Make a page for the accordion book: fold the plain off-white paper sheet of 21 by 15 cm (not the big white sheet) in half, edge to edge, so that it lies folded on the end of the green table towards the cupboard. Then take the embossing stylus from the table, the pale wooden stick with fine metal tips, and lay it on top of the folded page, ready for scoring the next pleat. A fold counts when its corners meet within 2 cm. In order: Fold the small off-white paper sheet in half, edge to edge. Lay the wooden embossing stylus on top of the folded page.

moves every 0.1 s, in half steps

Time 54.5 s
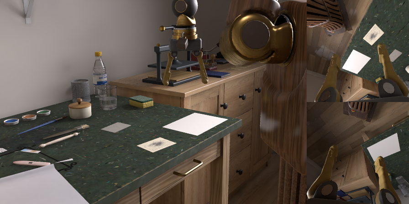C516 R588550547500600500400500490100e661489526 L521560499501600499400501491100e567450471

R501500496500500500460 L502500498
R503516504504504512460 L499512508500508500500
R504542515509512531460 L496534527500520500500
R508564525513520546460 L497554545500530500500
R509576529517524556471 L497564555502536500500
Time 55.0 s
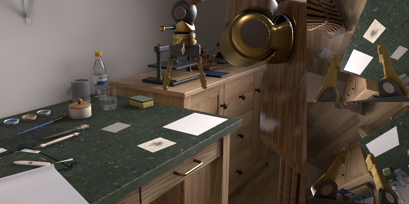C516 R589557550484599506401484497042e669492527 L520565504501600499400501501100e563451475

R507580529518524560500 L497568557502540500500
R506578525518524562500 L495570558502540502500
R506578523518524562500 L495570558502540502500
R503578520518524564500 L495570559502540502500
R500578514518522564500e573624503 L495570558502540500500e459568586
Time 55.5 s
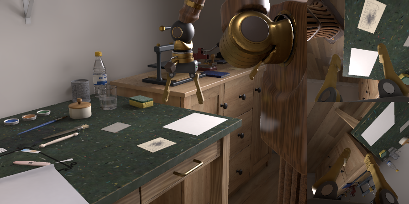C516 R590573557448582524417445508041e689505529 L520579517500600499404500529100e550457488

R495578509518522562500 L495570558502540500500
R495578505518522562500 L497570557502540500500
R492578503518522562500 L497570559502540500500
R490576502520524564500 L497570557502540500500
R490576500520524564500 L495570558502540502500
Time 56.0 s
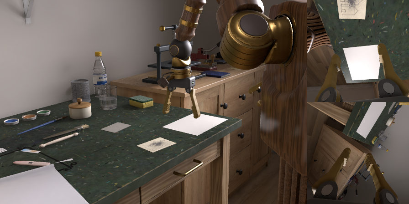C516 R588588559424550542449414510041e702541525 L519594529500600499416501554100e542468500

R494564501516522550500 L495556545502532502500
R502542500511514531500 L498534527
hold
R502506498505504505500
hold
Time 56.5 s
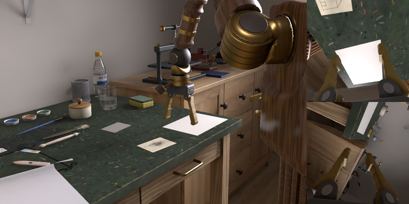C516 R588595559421533551466406508041e705565512 L519600534500600500423500564100e540475505

L500500498
hold
hold
hold
L499498496
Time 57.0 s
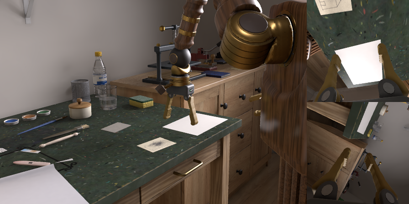C516 R588595559421533551466406508041e704566512 L519600534500600500423500564100e540475505

R499498494 L499498494
hold
hold
R501498496
L499498496
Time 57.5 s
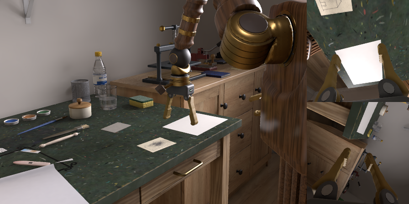C516 R588595559421533551466406508041e704566512 L519600534500600500423500564100e539475505

hold
hold
R494514499504504514500 L504522499
R488530502508510527500 L509546505502502500500
R484546503510514537500 L509552505
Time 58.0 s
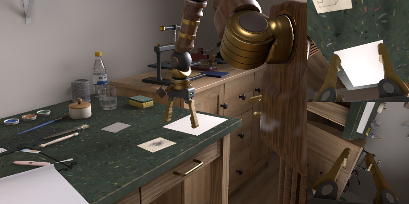C516 R586597559420525554474404506041e703572508 L520604534500600500423500564100e539477507

R485550504511516541500 L509542505502500500500
R489552506513516541500 L535522515
R489554508512516539500 L568510530e572538533
R470548527506514527500 L596504541e602536532
R441534550502510514500 L602504544e608538527
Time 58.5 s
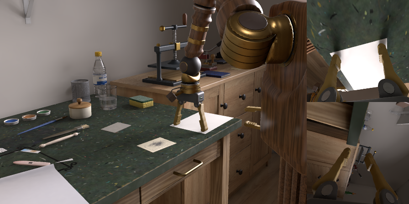C516 R582606563422501562499400500041e686598480 L530607540500600500423500564100e544481510

R416516568 L578504532e582536521
R404504574 Le549530516
R428498554
hold
L504504497
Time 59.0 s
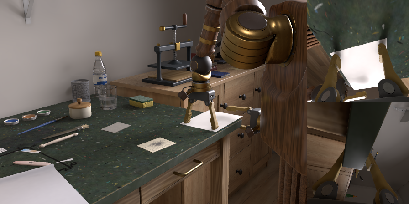C516 R568608574423500564500400500041e664598484 L538607543500600500423500564100e554482511

R496496503
hold
hold
R502496498500500500460
hold
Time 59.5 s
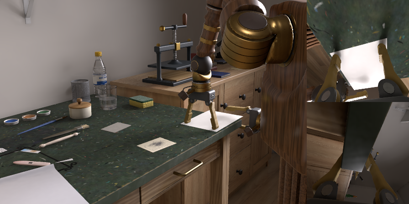C516 R568608574423500564500400500031e664597484 L538607543500600500423500564100e554482511

hold
R502498500
hold
hold
R502496498504500497500
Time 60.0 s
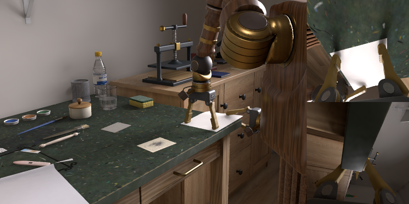C516 R568608575423500564500400500001e664597484 L538607543500600500423500564100e554482511

R499484496518502485500
R499472496536502470500
R499462494548502460500
R497458492554500455500
R497458492558500454500
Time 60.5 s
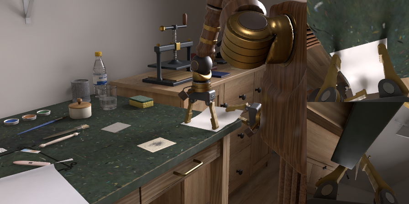C516 R567602574423500564479406475001e667596487 L538607543500600500423500564100e554482511

R494460491558500454500
R494460489557500452500
R492460487557500452500e519464558
R492462485557500452500e515462558
R489466483558500454500e509460555
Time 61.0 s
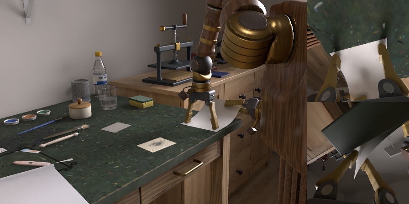C516 R566595572424500564452434443001e673590497 L538607543500600500423500564100e554482511

R489468483558500454500e507458558
R487468484557498452500e503456556
R487470480557498452500e501454555
R484472478557500452500e494454552
R484476478557500452500e491454548
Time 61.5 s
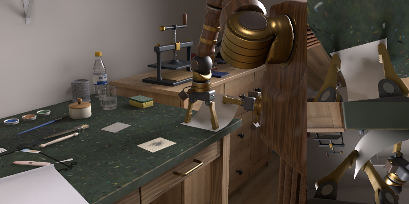C516 R563590569423500564437479425001e677582508 L538607543500600500423500564100e554482511

R482478477557500452500
R482480475555498453500
R479482473555496451500
R479482471553494449500
R477484469550492447500e477436548
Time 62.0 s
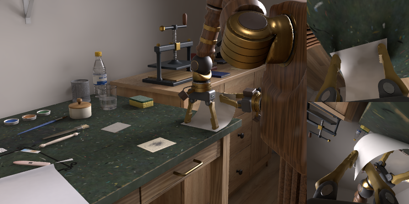C516 R559587564422502563440529425001e675572517 L538607543500600500423500564100e554482511

R477488469550492445500e475434545
R475490468548490444500e468432543
R475494468548490444500
R477498467546488444500
R477504471544488442500
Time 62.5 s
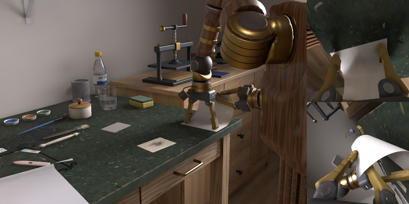C516 R554585558421512560465571439001e670558526 L538607543500600500423500564100e554482511

R477510471541486441500
R477520469537486437500e441414526
R477530467533486438500e434420517
R477544467525486441500e430436507
R477554469520488448500e429450499
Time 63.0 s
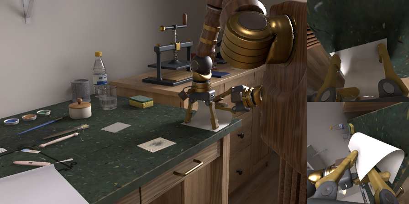C516 R549591552424531557503590456001e659542531 L538607543500600500423500564100e554482511

R479562473513490457500e428462493
R484562476509492466500e429470489
R489546483e448478490
R494526491502498488500e475490494
R499510494
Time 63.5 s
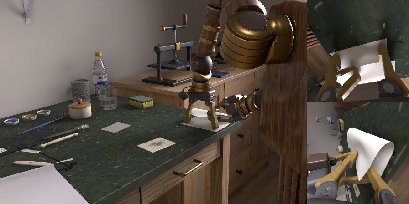C516 R546600549428541556522590461001e647535529 L538607543500600500423500564100e554482511

hold
hold
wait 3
L484466503500498500500
R497500496 L473430510500496500500
R489502483500498500500 L471400531
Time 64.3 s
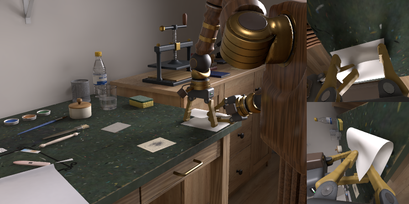C516 R546601549428542556522589461001e646535529 L536604544500600500423500563100e554480510

R477506467500496500500 L485396547e539484488
R469510456500494500500 L521426557e549510502
R464512455 L556464560e543530515
R468520450498492498500 L582510558e525550528
R477518467 L581552540
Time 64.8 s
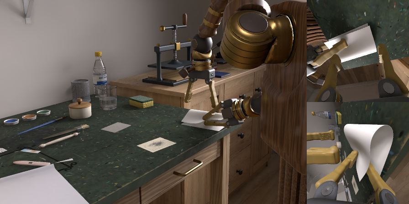C516 R541603542427542553523589461001e641538527 L541591554499600500423500564100e562477507

R494516489 L558578521502496498500
R499508496 L536584512
R501496496 L519574507
R501488496 L509562503
L504540501
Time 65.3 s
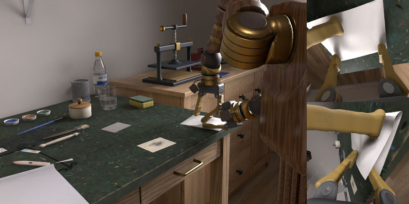C516 R540604541427543553524589461001e640538527 L548606558500600500422500563100e562487513

R500488498
hold
hold
hold
hold
R508496489500500500513
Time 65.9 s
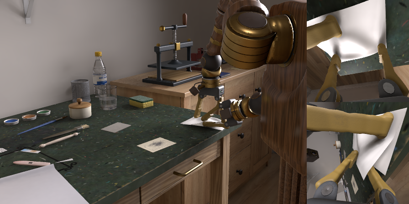C516 R540603541427543553524589461001e640537527 L548607558500600500422500563100e562489514

R521496478
R546496456e532504511 L502508498
R572498444e551508516 L498506498
R597494434e568508520 L481504497
R611490436 L463504494
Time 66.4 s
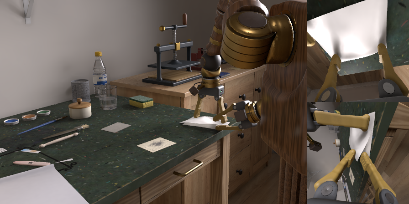C516 R552602532427543553524589461014e646537529 L547607558500600500422500562100e562488514

R608486450 L446504488
R594484469 L443500483
R573486486e565486514 L455480483
R553490500e558490511 L473458486
R533494503 L489456492
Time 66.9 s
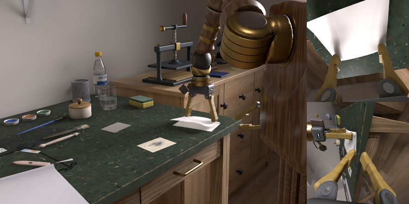C516 R568600528427543553524589461014e659535532 L539604557501600500422500562100e555486513

hold
hold
hold
hold
hold
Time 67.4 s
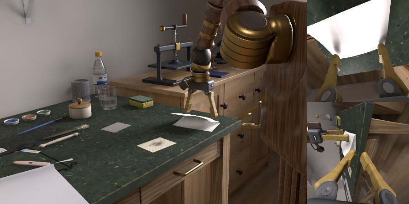C516 R569599528427543553524589461014e661535532 L539602556500600500422500562100e555483512

hold
hold
hold
hold
hold
hold
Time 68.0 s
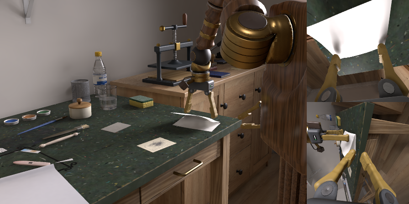C516 R569599528427543553524589461014e661535532 L539602556500600500422500562100e555483512

hold
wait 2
L502496500500494500460
L507494503500488500460
L507494503500488500460
L504498501500492500460
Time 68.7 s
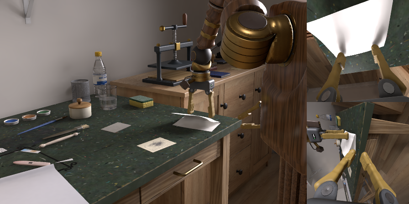C516 R569599528427543553524589461014e661535532 L540601557500600500419500559061e557483512

L502516498500496500467
L500534498
L500542498
L500538498
hold
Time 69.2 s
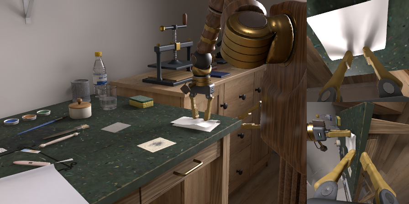C516 R569599528427543553524589461014e661535532 L540606557500600500418500558028e556487514

L499510496
L499490494
L495466493e508502501
L471432484498502502500e502480489
L443406475497502505500e491464481
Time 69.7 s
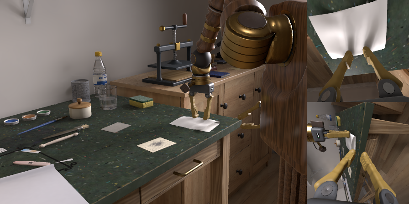C516 R569599528427543553524589461014e661535532 L539603557500600500418500558028e556485512

L411408463493502505500e473466482
L388422457491502506500e458478489
L375450451489502508500
L366474446487504510500
L359490443487504510500
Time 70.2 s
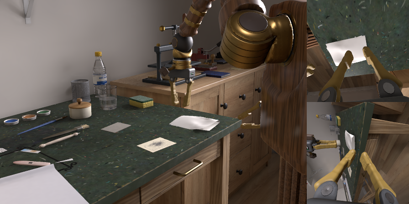C516 R569599528427543553524589461014e661535532 L518589549495600494419500559028e548476507

L357498444487504510500
L357500442487504510500
L357502444487504510500e432550517
L357502444487502510500e432554517
L357502444489502510500e431558515
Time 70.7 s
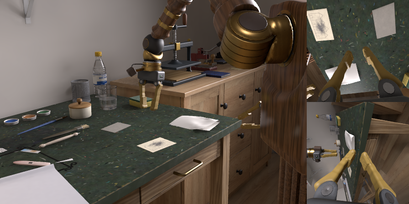C516 R569599528427543553524589461014e661535532 L489589539489598486421500561028e534479507

L355502442490504512500
L357504442489504510500
L357504442487504510500
L357504444487504510500
L357504444488504512500
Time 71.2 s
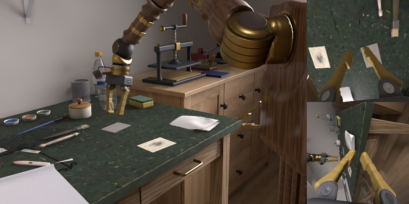C516 R569599528427543553524589461014e661535532 L460590529483596478423501563028e518487506

L357506444490504512500
L359506441490502512500
L359508441489502510500
L361512441489504510500
L370514444489504510500
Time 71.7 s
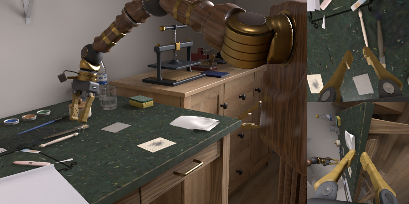C516 R569599528427543553524589461014e661535532 L432592519476593471424501565028e502500501

L406512458
L449504474495502507500
hold
L497496494
hold
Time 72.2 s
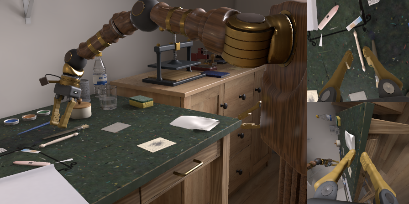C516 R569599528427543553524589461014e661535532 L419594514473591468425500566028e495508498

hold
hold
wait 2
L505498495
hold
hold
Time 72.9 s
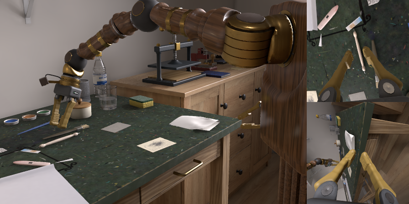C516 R569599528427543553524589461014e661535532 L419594514472591468425500566028e495508498

hold
L542472510502500498540e529494528
L579448524503498495540
L615438536503498493540
L630446540503498491540
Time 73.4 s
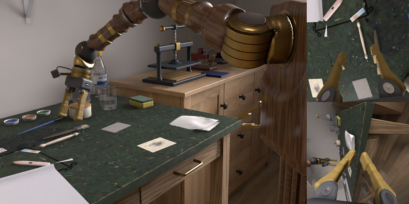C516 R569599528427543553524589461014e661535532 L431588518475592469424501565078e502500501

L638468541502498489533
L645484544502498489500
L649496545502498489500
L651502545502498489500
L649508545502498488500e581500538
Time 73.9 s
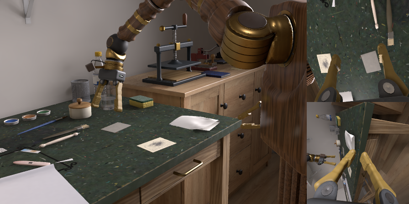C516 R569599528427543553524589461014e661535532 L460585528481594471424504565100e519487506

L649510545502498488500
L649512547502498488500
L649514547502498489500
L649514545502498489500
R497498496 L649516545502498489500
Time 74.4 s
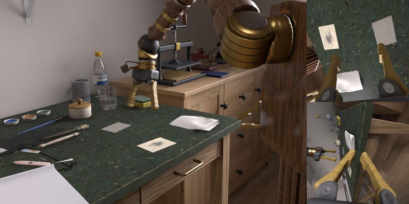C516 R569599528427543553524589461014e661535532 L489588537488595472424509564100e535483510

R476496492 L647518544502498489500e569528526
R453494487 L647520545502498489500e567534526
R435494484 L647522544502498489500e565540526
R427494485 L645526544504498489500e561544525
R423496488 L645532544504498489500e557552525
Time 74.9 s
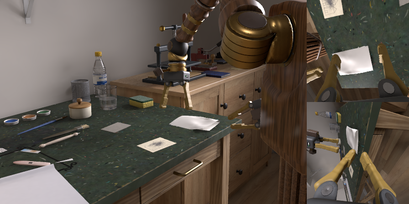C516 R559599526427543553524589461014e653535531 L518593547494596474424513563100e550485512

R422498494 L636540541504500489500e549562529
R424502504 L598550529503500491500
R429504513 L557556515501500494500
R451504512 L523552504
R473502506 L506540499
